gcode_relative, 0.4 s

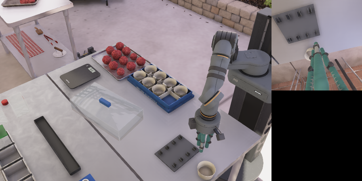R 555 110 91, -1 0 -100, -87 -49 1, 26. Base. Camera 1218 541 1092, -44 -60 -66, -78 62 -5

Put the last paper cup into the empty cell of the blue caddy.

G91 G1 X37.9 Y58.9 Z-11.8
